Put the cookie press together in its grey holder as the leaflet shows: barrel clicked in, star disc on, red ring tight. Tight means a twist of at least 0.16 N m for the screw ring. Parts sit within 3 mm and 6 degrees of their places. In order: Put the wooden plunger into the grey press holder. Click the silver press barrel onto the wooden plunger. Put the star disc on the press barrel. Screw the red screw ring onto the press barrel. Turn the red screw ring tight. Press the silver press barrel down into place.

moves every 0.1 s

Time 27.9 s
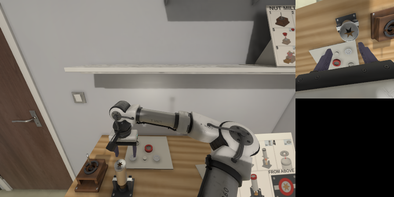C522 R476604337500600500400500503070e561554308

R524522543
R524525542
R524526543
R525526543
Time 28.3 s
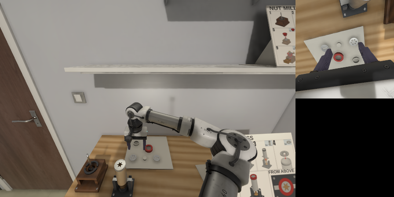C522 R486614355499600499400499503070e564561309

R524526542501499499500
R524526542
R523527541
R522529539
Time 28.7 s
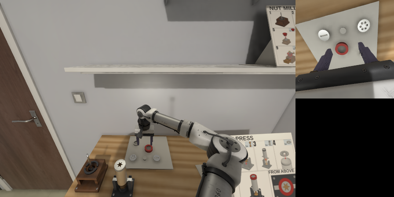C522 R496625373500600500400500502070e563569311

R519531534
R513529523
R506524512
R502514505
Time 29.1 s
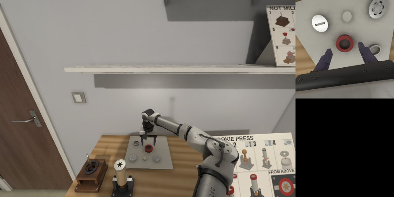C522 R501637381500600500400500502070e562575314

hold
hold
hold
R499510500
R499521500500499500496
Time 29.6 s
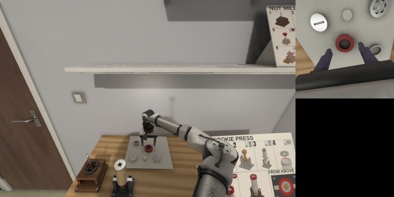C522 R501638382500600501400500502070e562577314

R500524500
R500520501
R500511501500501500496
R500504500
